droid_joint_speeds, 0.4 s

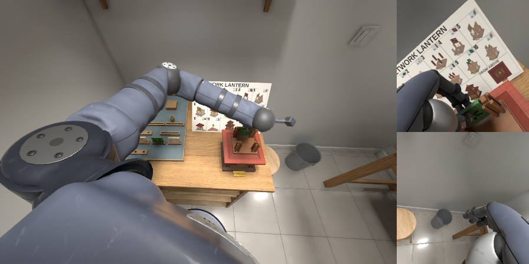R joints -20 132 28 111 101 -50 46, 530 -290 531, 0 0 -100, 100 0 0, 96, tips 15 -12 123, 21 106 124, 4 106 125, -13 107 122, -28 104 102. L joints 75 24 -98 100 37 -94 113, 548 88 228, 3 1 -100, -85 -52 -3, 1, tips 15 -37 124, 24 -54 125, 7 -52 125, -10 -43 56, -22 -42 51. Torso joints 897. Base. Head 35 56. Camera 109 41 767, 46 32 -83, 58 -82 0

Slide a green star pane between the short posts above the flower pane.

[0.00, 0.00, 0.00, 0.00, 0.00, 0.00, 0.00, 0.00, 0.000, 0.000, 0.000, 0.000, 0.000, 0.000, 0.000, 0.000, 0.000, 0.000, 0.000, 0.000, 0.000, 0.000, 0.000, -0.05, -0.01, -0.02, -0.05, -0.05, 0.04, 0.01, 0.99, 0.000, 0.000, 0.000, 0.000, 0.000, 0.000, 0.000, 0.000, 0.000, 0.000, 0.000, 0.000, 0.000, 0.000, 0.000, 0.000, 0.000, 0.000, 0.000, 0.00, 0.00]
